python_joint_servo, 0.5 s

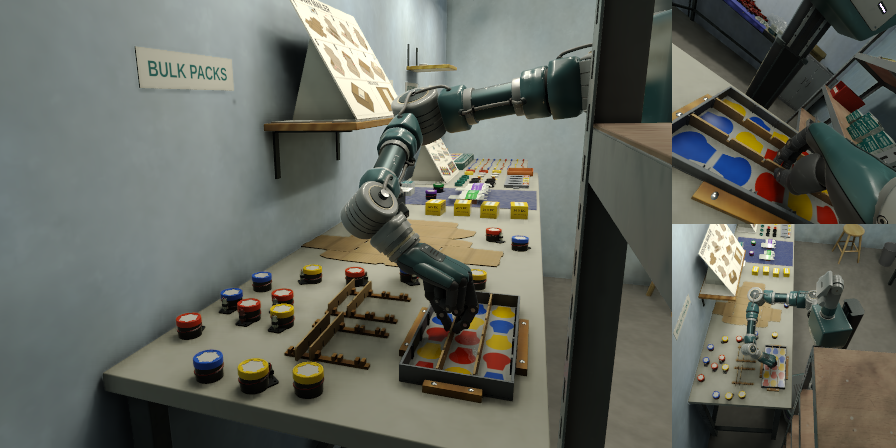R joints 82 26 -112 98 -53 72 75, 331 -2 27, -15 3 -99, -94 30 15, 0, tips 15 40 124, 23 52 126, 6 53 125, -10 43 56, -22 42 51. Torso joints 693. Base. Camera 427 739 367, 11 -97 -23, -99 -11 -3
arm.servo_j([1.424, 0.460, -1.957, 1.706, -0.932, 1.254, 1.304])
arm.gripper.move(0.000)
arm.move_thumb(0.015, 0.040, 0.124)
arm.move_index(0.023, 0.052, 0.126)
arm.move_middle(0.006, 0.053, 0.125)
arm.move_ring(-0.010, 0.043, 0.056)
arm.move_little(-0.022, 0.042, 0.051)
torso.move(0.693)
base.move(0.000, 0.000, 0.000)

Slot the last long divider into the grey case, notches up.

arm.servo_j([1.429, 0.460, -1.954, 1.711, -0.928, 1.259, 1.307])
arm.gripper.move(0.010)
arm.move_thumb(0.015, 0.033, 0.124)
arm.move_index(0.024, 0.061, 0.126)
arm.move_middle(0.006, 0.060, 0.125)
arm.move_ring(-0.010, 0.042, 0.058)
arm.move_little(-0.022, 0.041, 0.052)
